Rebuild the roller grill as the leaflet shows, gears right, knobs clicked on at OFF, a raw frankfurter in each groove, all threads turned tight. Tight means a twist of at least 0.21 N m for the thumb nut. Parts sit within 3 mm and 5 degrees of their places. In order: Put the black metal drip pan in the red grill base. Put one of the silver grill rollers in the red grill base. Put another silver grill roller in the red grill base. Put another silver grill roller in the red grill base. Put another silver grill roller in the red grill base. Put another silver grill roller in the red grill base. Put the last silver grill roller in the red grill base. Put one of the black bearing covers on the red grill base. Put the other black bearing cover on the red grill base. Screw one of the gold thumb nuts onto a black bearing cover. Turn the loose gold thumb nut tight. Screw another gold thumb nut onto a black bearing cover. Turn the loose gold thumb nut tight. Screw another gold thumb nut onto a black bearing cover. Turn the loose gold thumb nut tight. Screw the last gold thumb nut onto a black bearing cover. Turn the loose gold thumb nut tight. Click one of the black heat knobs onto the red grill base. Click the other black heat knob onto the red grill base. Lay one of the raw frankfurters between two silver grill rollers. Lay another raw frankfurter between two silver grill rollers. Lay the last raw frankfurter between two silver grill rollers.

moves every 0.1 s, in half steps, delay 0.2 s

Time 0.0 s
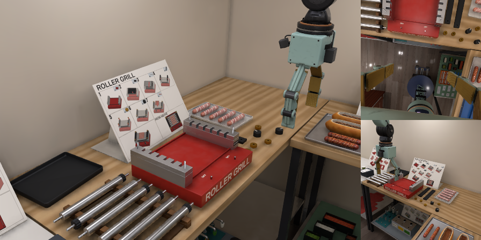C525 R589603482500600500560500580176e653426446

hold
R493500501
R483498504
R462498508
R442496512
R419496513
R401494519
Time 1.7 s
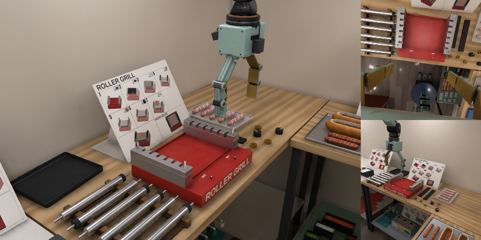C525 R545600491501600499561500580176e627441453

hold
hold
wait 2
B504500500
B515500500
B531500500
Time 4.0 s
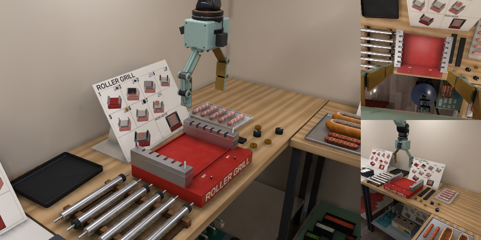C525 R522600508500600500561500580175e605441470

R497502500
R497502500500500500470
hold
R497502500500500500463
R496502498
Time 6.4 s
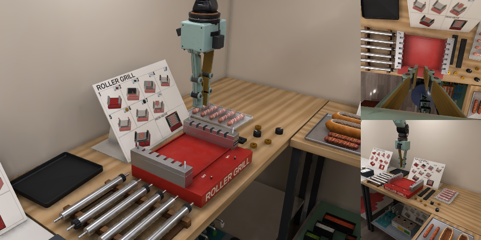C525 R519601508500600500561500579020e603442470

R433532483500530500500
R411542479500540500500
R397548475500544500500
R390550470501546502500
R390552470501548504500
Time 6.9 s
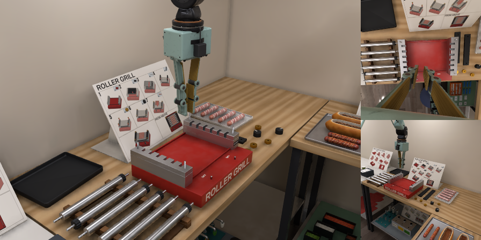C525 R506608504501600500576499565020e591451470

R389552471501550504500
R389550471501548504500
R388552470500548506500
R389550471501548507500
R387550472501548507500
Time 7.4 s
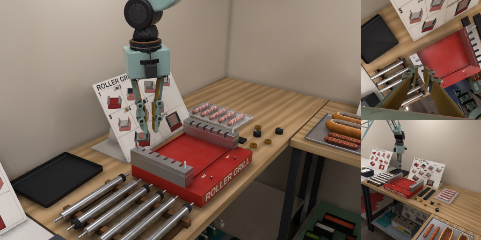C525 R477620497503600500596497526020e569471468

R389552471502548506500
R389554471502548506500
R389554471501548507500
R394552474501546507500
R404552477500542506500
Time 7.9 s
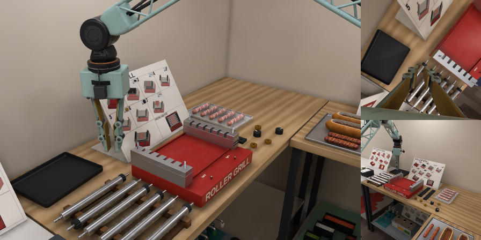C525 R449633490503600500598497483020e550498464

R421552481500534506500
R439550487501524507500
R463536490502514506500
R480524496
R493512501501502504500
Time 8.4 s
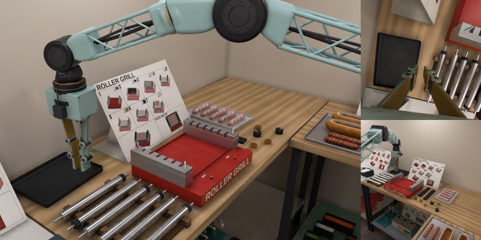C525 R427646484502600499587498451020e536531462

hold
R498500501
hold
hold
hold
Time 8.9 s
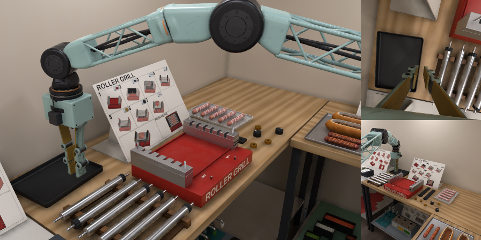C525 R424649483501600500586500448020e535534461

hold
hold
R497508500
R496520501
R493536504
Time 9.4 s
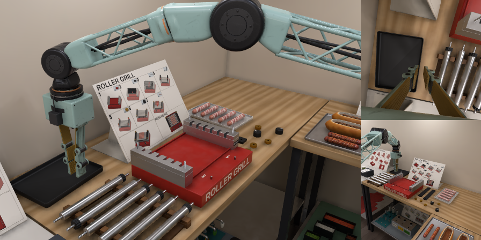C525 R424649483500600500586500448020e536534461

R493546504498502501500
R494548502
R497544500
R499532498
R500520500
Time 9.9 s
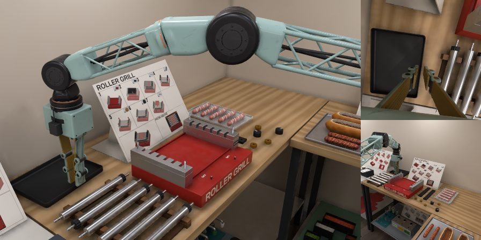C525 R423659484500600499585500447020e534542462

R500506500
R500504500
hold
R500500500500500500480
hold
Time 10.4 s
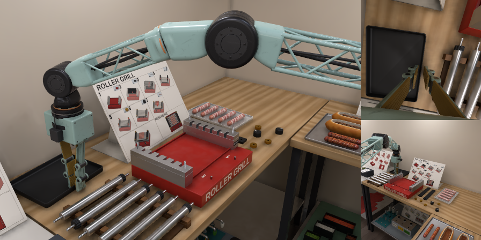C525 R423663484500600500585500448020e534544462

hold
hold
hold
hold
hold
hold
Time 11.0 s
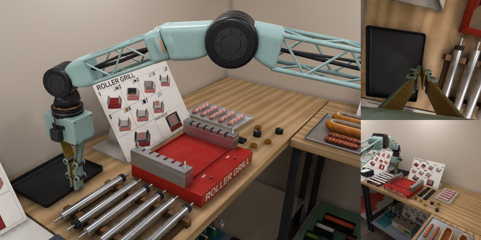C525 R423663484500600500585500448002e534544462

R500490500
R500474500
R500446500
R500424500
R506408495
R518408487
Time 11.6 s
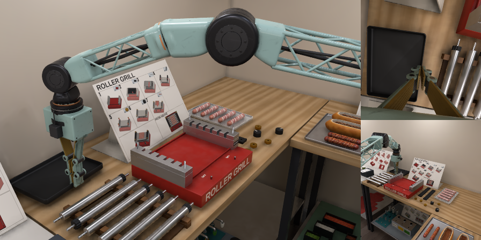C525 R423660484500600499585499448002e534542462

R538418473
R551434462
R568452450502502499500
R580462443
R590468434500502497500
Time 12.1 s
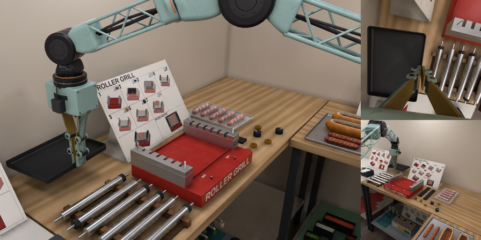C525 R429638479499600500585501448002e541517458

R597468426499502496500
R601466430499502496500
R603466442499502496500
R604468464
R601472498498504494500
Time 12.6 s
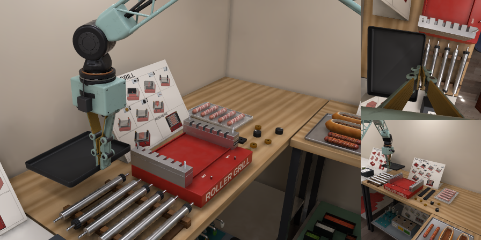C525 R452630462498600501584502446002e555485448

R601476532
R600478562498504494500
R600478580
R600478586
R600478586502502496500
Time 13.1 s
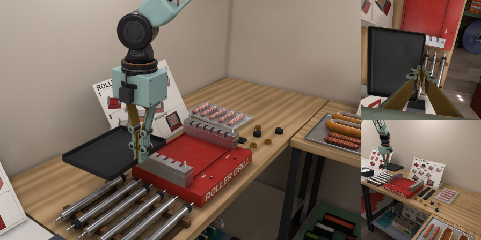C525 R479623463498600500583501444002e571464449

R599478586502504496500
R600478586502504496500
R599480586
R597482583503502497500
R590490578503504497500
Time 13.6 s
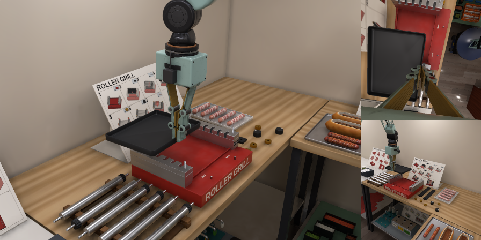C525 R505618484499600499581500442002e588451461

R574506566
R553530550
R533550532
R514562517
R502558506
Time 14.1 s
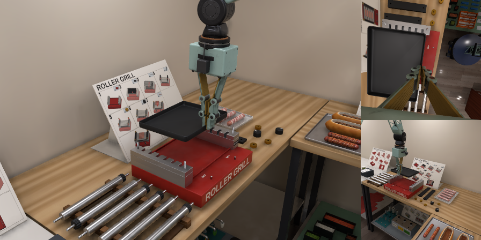C525 R527618502499600498580500440002e599445471

R498542501
R498522501
hold
hold
hold
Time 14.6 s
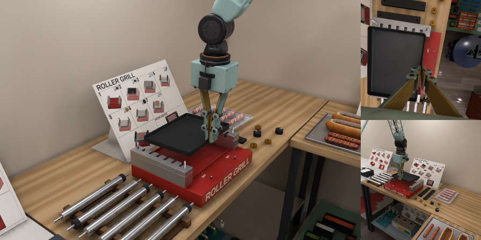C525 R529631504501600499580499440002e592451475

hold
hold
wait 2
R500504500
R500510500
R500518500
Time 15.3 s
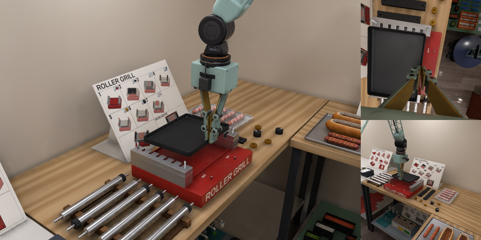C525 R529631504500600499580499440002e592451475

R500522500
R500530500503500503500
R500534500
R500536500
R500536500
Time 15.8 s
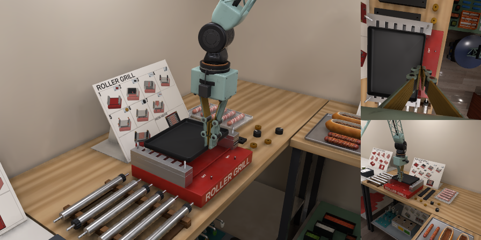C525 R528637504500600500580500440002e589454476

R500536500
R500534500
R500526500
R500518500
R502508499
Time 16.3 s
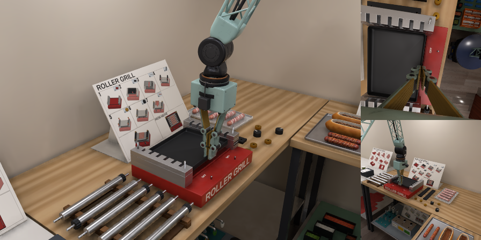C525 R528647504500600500580500440002e584460479

hold
R500498500
hold
R498500501500500500510
R500498500500500500507
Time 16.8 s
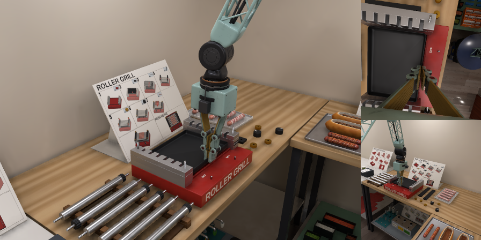C525 R529649504500600500580500440002e583462479

hold
R502500499
hold
hold
hold
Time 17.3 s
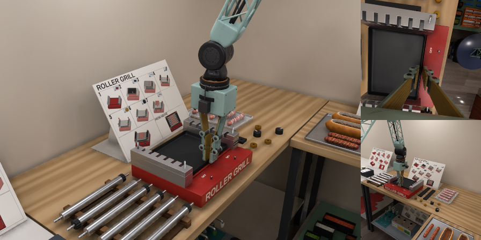C525 R529648504500600500580500440013e583462479

R500488500
R500472500
R500448500
R500428500
R499408498
R496402493499500498503
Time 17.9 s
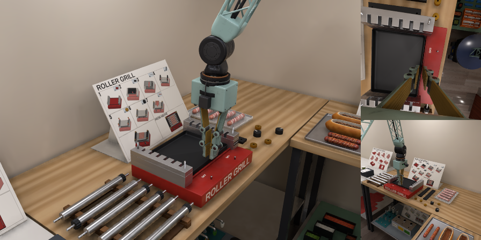C525 R529645504499600500580501440013e586458478

R488420473
R477444451500500497505
R464476423500500497500
R454500403499500498503
R447518388
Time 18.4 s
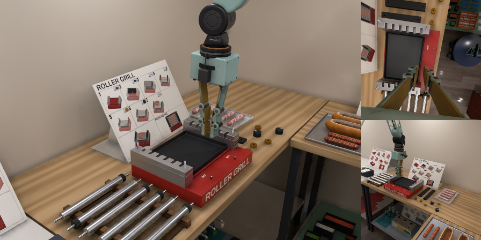C525 R527623500499600500580501440018e596446469

R444524382499498498504
R444524382
R443524383498498501503
R444524382
R443524380497500503504
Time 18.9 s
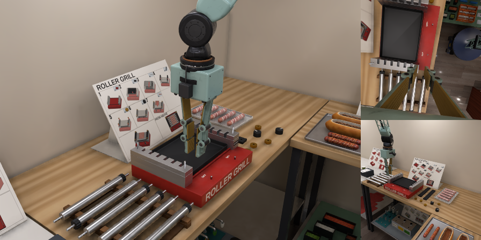C525 R513625471501600501581500441025e586450453

R444526382
R447528388
R454538403
R465548422495498504500
R476556450
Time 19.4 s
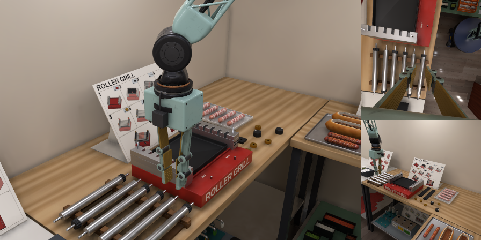C525 R498631441501600502581500441032e575458436

R487556472
R495546491
R499532498
R501514502
R501506502498500501500
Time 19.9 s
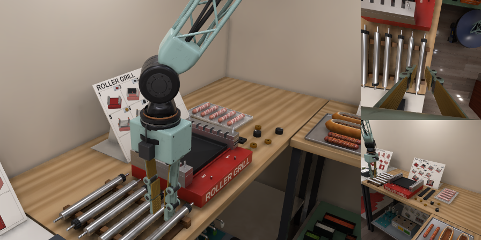C525 R492643429501600501581500442032e566468429

hold
hold
hold
hold
hold
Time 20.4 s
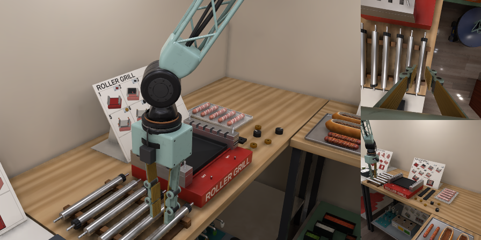C525 R492646429500600500581500442032e566469429

R500508500
R497518500
R497532500
R497540500
R498542501
R498540501
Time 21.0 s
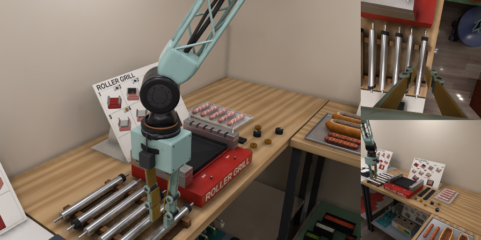C525 R492650429500600500581500442032e564471429

R500528500
R500518500
hold
R500504500
hold
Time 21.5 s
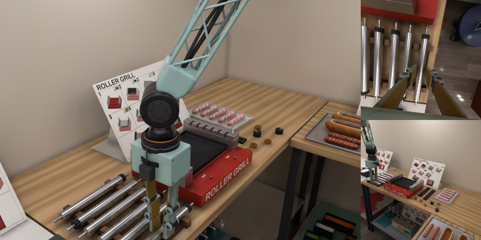C525 R492658429500600500581500442032e559477429

R500500500500500500468
R500500500
hold
hold
hold
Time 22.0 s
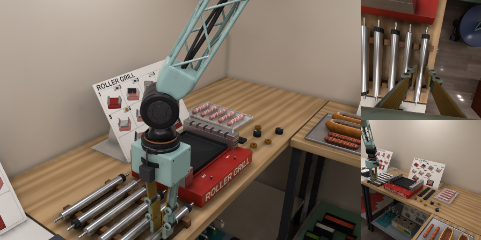C525 R492658429500600500581500442025e559477429

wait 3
R500488500
R500476500
R500452500
R500432500
R501410502
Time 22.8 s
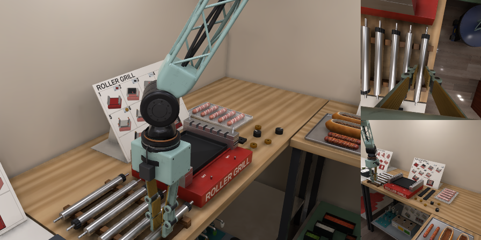C525 R492657429500600500581500442024e560475429

R502400506
R510408521
R515422540
R526446567
R535462588
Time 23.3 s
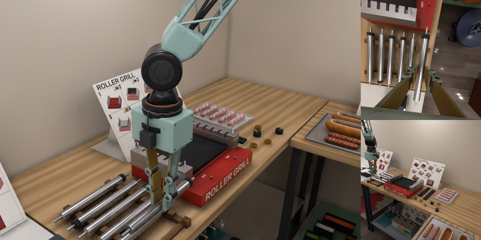C525 R492637430499600500581501442024e572462430

R544476604
R549480613
R549484616502502499500
R549484616
R549484616
